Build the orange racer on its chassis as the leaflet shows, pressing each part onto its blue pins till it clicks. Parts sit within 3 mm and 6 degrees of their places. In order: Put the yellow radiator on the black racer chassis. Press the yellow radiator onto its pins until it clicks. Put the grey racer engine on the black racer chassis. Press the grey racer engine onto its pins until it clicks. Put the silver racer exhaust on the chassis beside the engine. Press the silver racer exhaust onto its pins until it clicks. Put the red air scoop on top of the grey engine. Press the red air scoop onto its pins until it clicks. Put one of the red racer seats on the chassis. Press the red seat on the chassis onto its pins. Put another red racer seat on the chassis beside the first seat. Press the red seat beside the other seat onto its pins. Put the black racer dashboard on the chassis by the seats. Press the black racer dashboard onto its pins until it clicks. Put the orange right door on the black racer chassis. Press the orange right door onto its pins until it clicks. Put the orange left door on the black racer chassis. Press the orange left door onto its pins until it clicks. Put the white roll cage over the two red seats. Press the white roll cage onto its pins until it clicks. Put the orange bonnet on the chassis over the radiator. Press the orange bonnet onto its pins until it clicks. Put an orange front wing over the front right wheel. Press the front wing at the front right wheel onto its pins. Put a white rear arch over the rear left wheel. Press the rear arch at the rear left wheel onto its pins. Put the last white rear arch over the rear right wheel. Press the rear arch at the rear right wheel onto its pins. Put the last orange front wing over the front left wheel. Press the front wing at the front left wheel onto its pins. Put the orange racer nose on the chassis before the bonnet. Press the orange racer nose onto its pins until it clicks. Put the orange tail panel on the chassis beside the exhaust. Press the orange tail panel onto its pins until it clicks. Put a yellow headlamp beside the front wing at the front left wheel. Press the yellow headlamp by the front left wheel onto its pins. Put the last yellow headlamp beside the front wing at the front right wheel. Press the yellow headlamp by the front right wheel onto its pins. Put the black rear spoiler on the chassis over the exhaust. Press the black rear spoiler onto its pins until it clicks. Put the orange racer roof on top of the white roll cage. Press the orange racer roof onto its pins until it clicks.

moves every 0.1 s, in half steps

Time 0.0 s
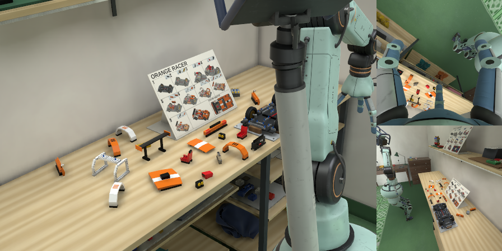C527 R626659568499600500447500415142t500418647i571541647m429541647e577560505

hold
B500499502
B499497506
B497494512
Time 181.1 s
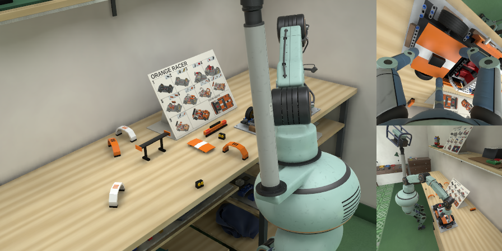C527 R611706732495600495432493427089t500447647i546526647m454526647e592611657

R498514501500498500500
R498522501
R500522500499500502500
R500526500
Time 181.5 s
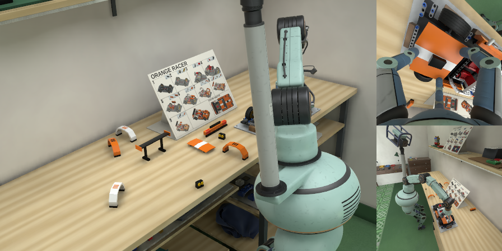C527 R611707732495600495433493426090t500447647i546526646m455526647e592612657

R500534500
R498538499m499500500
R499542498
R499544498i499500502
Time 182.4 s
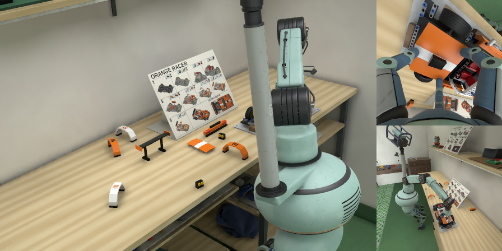C527 R611708732495600495433493426090t500447647i546527645m454527646e592614658

R501508502498500501500t500494499i504502503m494503502
R498506499495502503500t500493500i505503504
R495486495498506501500m494504501
R488462482498514499500t500508500i497499500m503498500
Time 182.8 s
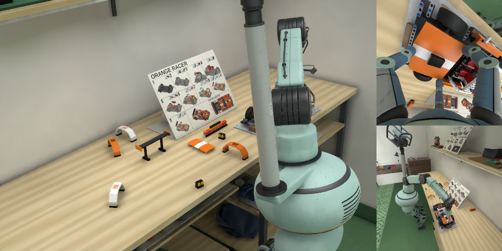C527 R610705731493599492430490429102t500441647i551529649m449529648e592613658

R474454466501530498500t500515500i496498498m508496499
R461466446499546496500t500513500i496498498
R451472435497554495500t500511500i492496498m509495499
R448472432495558496500t500510500i491494499m510494500
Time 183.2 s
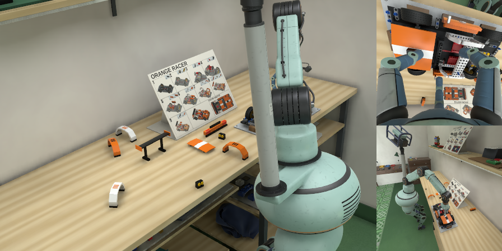C527 R601698719494600494410492458077t500458647i543525646m459524646e586597650

R449472430495560496500t500504500i490494500m510494500
R451474431495560496500t500505500i490494500m505497500
R449472430495560496500i496498500m504497500
R447472429495560496500i496498500m503498500
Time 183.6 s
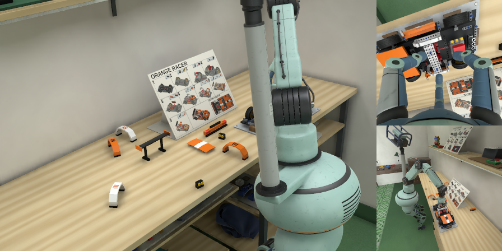C527 R590691704494600494400494503060t500464647i534519646m466519647e579582638

R447474429495560496500t500503499i496498499m505497499
R449476430493562496500t500509498i488493497m512493497
R449482430493562496500t500499500i499499500m501500500
R449486430495562495500t500497501
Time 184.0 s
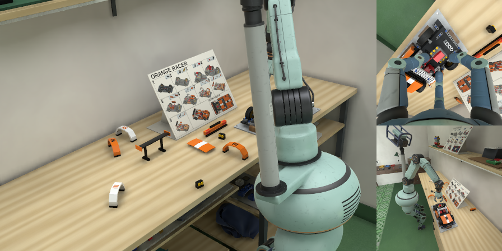C527 R579687690494600493410498543045t500469645i527515645m474515645e572572626

R447490429495562495500
R447494429495560496500
R449500430495560496500
R449504430495562496500
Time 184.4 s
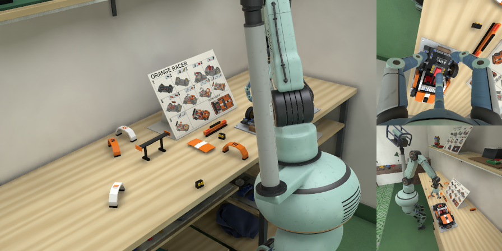C527 R566686673495600493444503582055t500464647i531518646m469518646e567565614

R449506430497562497500
R447508429497562497500
R449510430495560496500
R449510430495562496500
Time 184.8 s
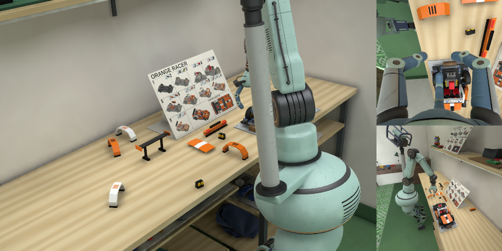C527 R554688657494600493487507599055t500464647i531518646m469518646e563561604

R447510429495562496500
R449512430495562496500
R453520435497562495500
R459532445497560495500
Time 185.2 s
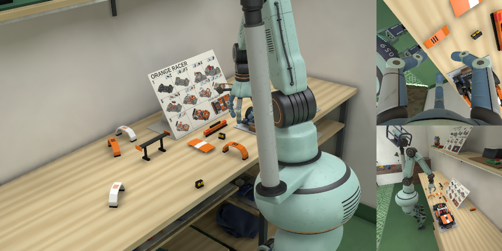C527 R543692642495600493533508594055t500464647i531518646m469518646e561559597

R471548461497554497500
R480558474496550499500
R489554487496538499500
R497544495498524499500
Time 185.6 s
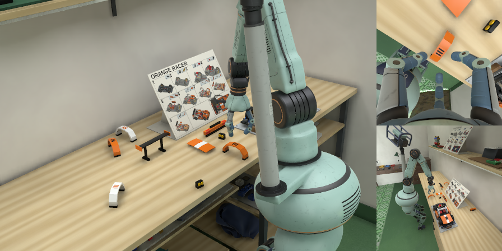C527 R540703637495600492562510578055t500464647i531518646m469518646e556562604

R501524498500512500500
R501508498500504500500
R500500500
hold
hold
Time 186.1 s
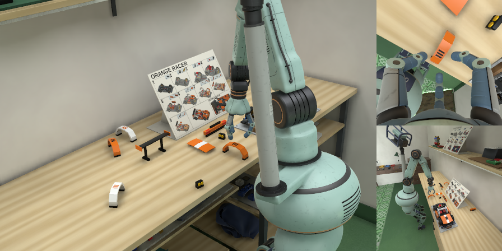C527 R540705637495600492565510575055t500464647i531518646m469518646e555564607

hold
R499522502502502499500
R500546506505502497500t500506500i495498500m505497500
R498554506t500512500i490495500m510494500
